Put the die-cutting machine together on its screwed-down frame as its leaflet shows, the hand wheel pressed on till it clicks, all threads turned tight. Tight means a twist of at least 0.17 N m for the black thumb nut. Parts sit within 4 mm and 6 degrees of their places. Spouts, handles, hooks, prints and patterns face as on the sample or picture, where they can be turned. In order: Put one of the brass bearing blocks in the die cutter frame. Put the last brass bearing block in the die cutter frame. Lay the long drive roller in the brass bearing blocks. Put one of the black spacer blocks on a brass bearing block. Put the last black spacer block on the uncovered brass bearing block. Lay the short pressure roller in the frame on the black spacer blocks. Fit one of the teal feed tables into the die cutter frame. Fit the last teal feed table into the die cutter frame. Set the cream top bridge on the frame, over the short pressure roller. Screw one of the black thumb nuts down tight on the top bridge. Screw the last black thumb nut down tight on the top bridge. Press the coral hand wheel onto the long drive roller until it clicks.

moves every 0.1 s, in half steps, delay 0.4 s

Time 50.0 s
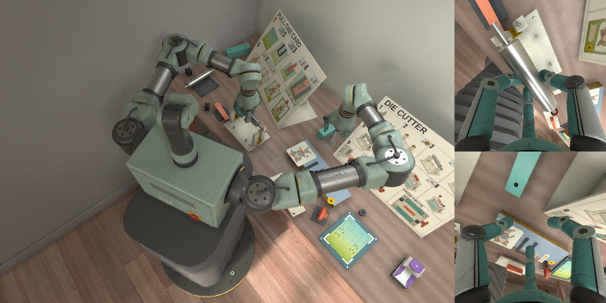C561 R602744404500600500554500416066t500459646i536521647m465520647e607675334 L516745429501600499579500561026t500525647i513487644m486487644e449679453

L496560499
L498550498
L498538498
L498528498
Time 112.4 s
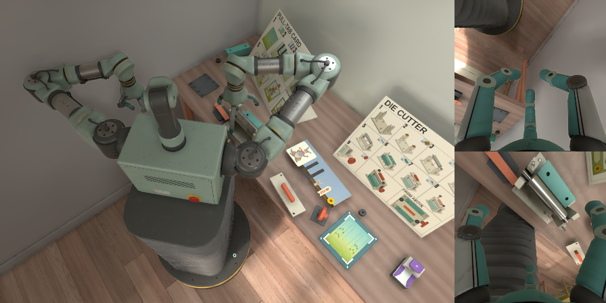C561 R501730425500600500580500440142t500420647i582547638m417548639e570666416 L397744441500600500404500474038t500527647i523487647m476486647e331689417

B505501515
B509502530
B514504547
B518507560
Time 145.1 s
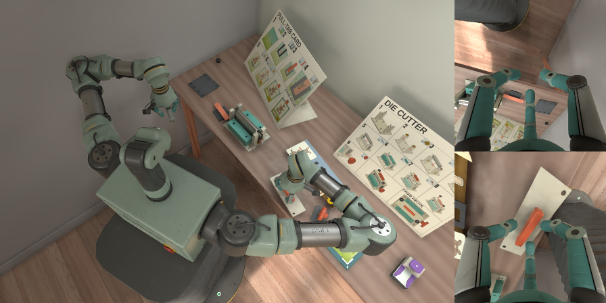C561 R554764351499600500410499456043t500468646i524514646m476514646e593695294 L438727418500600500400500505039t500527647i523487647m476486646e370682429

hold
Rt500508500i493496500m507496500
Rt500512500i490494500m510494500
Rt500512500i489494500m510494500
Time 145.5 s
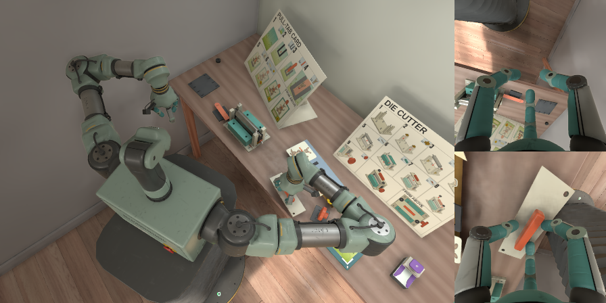C561 R554766351500600500410499456045t500469646i526515647m474515646e593696294 L438727418500600500400500505039t500527647i523487647m476486646e370682429

Rt500512500i489494500m511494500
Rt500502499i496498498m504498498
Rt500505497i493496496m507496496
Rt500509494i489492492m511492492
Rt500511495
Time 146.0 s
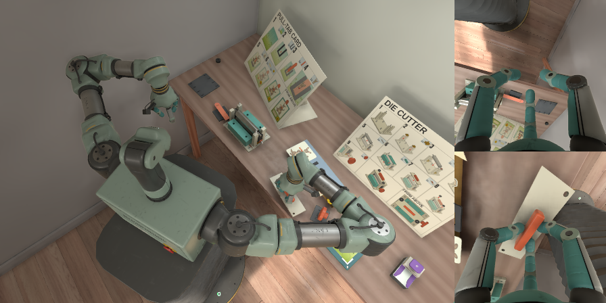C561 R554766351499600500410499456024t500480647i517510647m482510647e593696293 L438727418500600500400500505039t500527647i523487647m476486646e370682429

R498490498i489492494m511493494
R498476498i490493495
R498452498
R500428498t500511495m507494496
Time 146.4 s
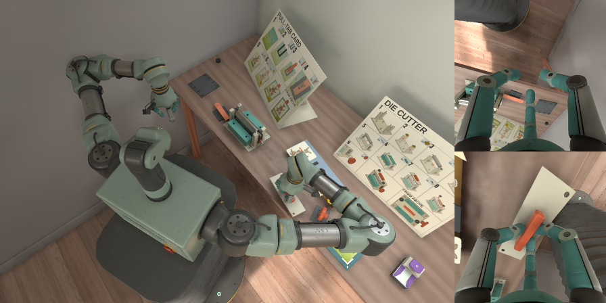C561 R554766351499600500410499456018t500482646i513509645m486509645e593696293 L438727418500600500400500505039t500527647i523487647m476486646e370682429

R497404505m508493496e504448507
R493388514500498498500
R482386532500494498500
R469392557500492500500
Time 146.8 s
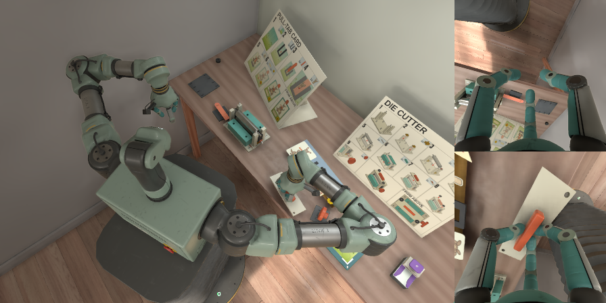C561 R554762351500600500410499456015t500482646i512509645m489509644e593695293 L438727418500600500400500505039t500527647i523487647m476486646e370682429

R457404580500492500500
R450418598500492500500
R444432607500492500500
R441444614500492500500
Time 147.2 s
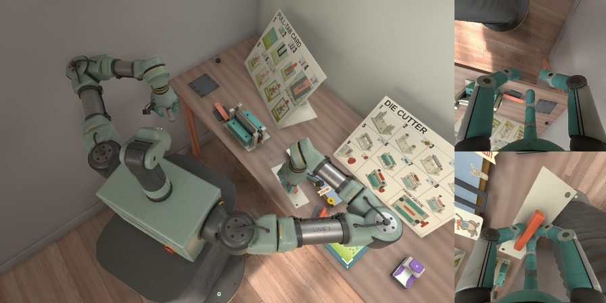C561 R553745354500600500411500454015t500482646i511509645m489508645e594686296 L438726418500600500400500505039t500527647i523487647m476486646e370682429

R439454616500492500500
R440462618500492500500
R440470618502492500500
R438478620502492500500
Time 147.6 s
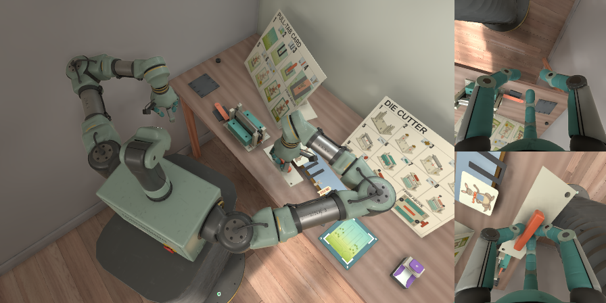C561 R545732370500600499413500450015t500482646i511509645m489508645e591678314 L438727418500600500400500505039t500527647i523487647m476486646e370682429

R438484620502492500500
R438490620502492500500
R438496620502492500500
R440504620502492500500
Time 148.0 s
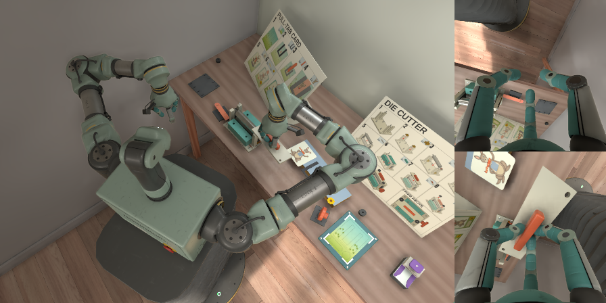C561 R535727390500600499416500446015t500482646i511509645m489508645e582673335 L438727418500600500400500505039t500527647i523487647m476486646e370682429

R445514611502492500500
R452522597m508493494
R461528573502494502500
R475530548
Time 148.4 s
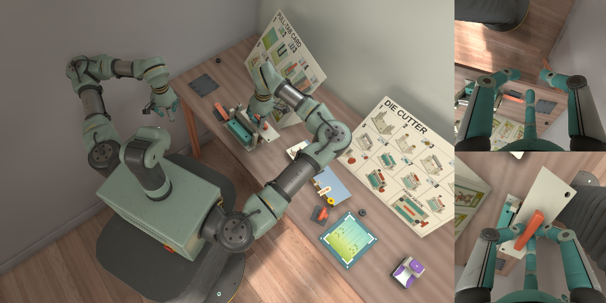C561 R525726411500600499418500442015t500482646i511509645m489508645e569671353 L438727418500600500400500505039t500527647i523487647m476486646e370682429

R487528525
R496520511502498500500
R498512502
hold
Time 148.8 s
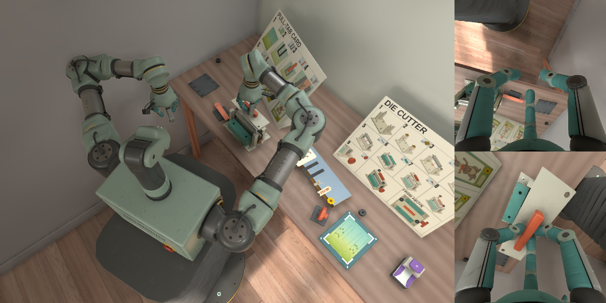C561 R517730427500600499420499439015t500482646i511508645m489508644e555672366 L438727418500600500400500505039t500527647i523487647m476486646e370682429

hold
hold
hold
hold
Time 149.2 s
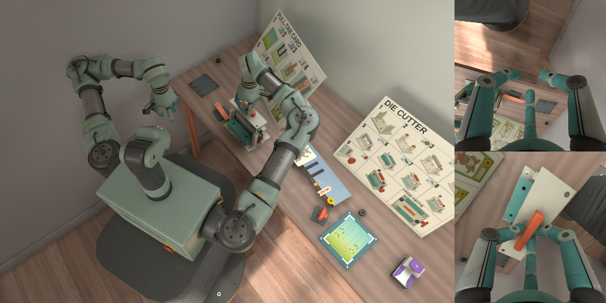C561 R516734429500600499421500438015t500482646i511508645m489508644e552675368 L438727418500600500400500505039t500527647i523487647m476486646e370682429

R503496493
hold
hold
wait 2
R499504496503500495500
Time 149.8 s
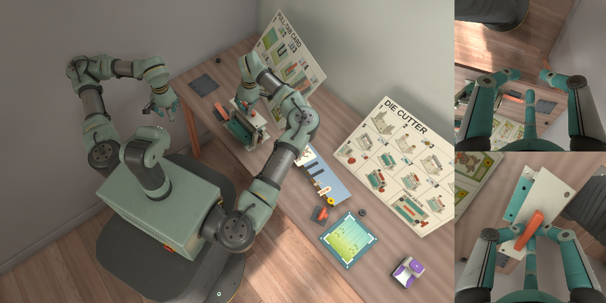C561 R516734429500600500421500438015t500482646i511508645m489508644e552676368 L438727418500600500400500505039t500527647i523487647m476486646e370682429

R499512496505500493500
R499524494506500491500
R499532496504500491500
R501532496
R502528498
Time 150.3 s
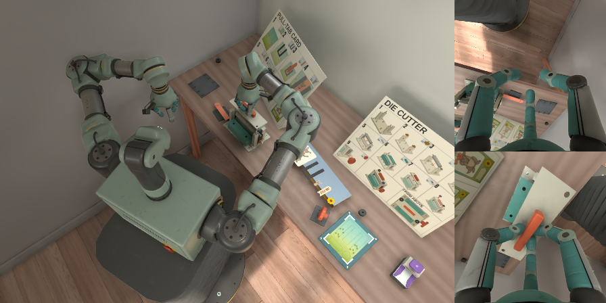C561 R516734429501600500421501439015t500482646i511508645m489508644e552676368 L438727418500600500400500505039t500527647i523487647m476486646e370682429

R501522496
R499520496502500500500
R499518496
R499518496
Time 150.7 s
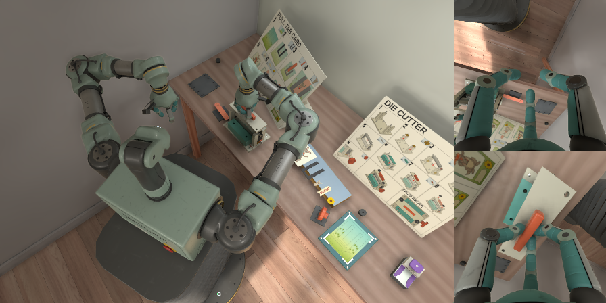C561 R516740429506600502421506438015t500482646i511508645m490508644e552678369 L438727418500600500400500505039t500527647i523487647m476486646e370682429

R501514496
R501510496
R502504498
hold
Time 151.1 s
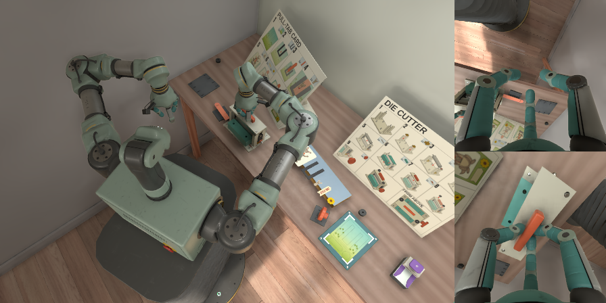C561 R516744429506600503421507439015t500482646i511508645m490508644e552681369 L438727418500600500400500505039t500527647i523487647m476486646e370682429

hold
hold
hold
hold
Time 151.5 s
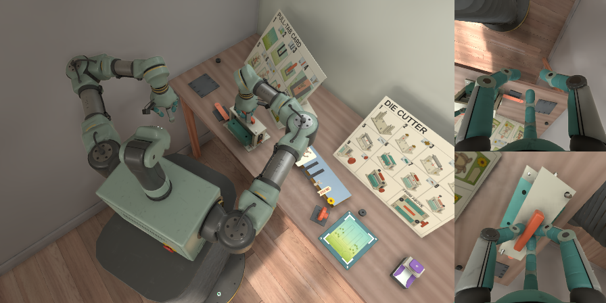C561 R516746429506600503421507439015t500482646i511508645m490508644e553683369 L438727418500600500400500505039t500527647i523487647m476486646e370682429

R499498496
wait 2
R500500498t500505498i496497498m504497498
Rt500499500i499500500m501500500
Rt500498500i501501500m499501500
Rt500497500i503501500m497501500
R501498496t500497500i504502500m496502500
R501498496t500492500i510504501m490504501
Rt500492500i511505501m489505502
Ri510504501m490504502
